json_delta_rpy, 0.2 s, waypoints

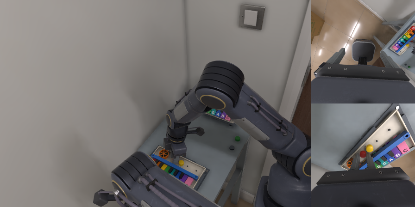R 438 -323 28, 13 5 -99, -35 93 0, 20. L 444 38 264, 0 0 -100, 0 -100 0, 110. Base. Camera 324 285 901, 18 -71 -68, -98 -13 -12

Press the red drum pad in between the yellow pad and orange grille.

{"right": {"position": {"x": 0.0, "y": 0.0, "z": 0.1}, "rotation": {"roll": -0.1, "pitch": 0.4, "yaw": 0.2}, "grip": 0.22}, "left": {"position": {"x": 0.1, "y": -0.1, "z": -0.1}, "rotation": {"roll": 0.0, "pitch": -0.1, "yaw": 0.0}}, "base": {"forward": -0.2, "left": -0.3, "turn_left": 0.1}}
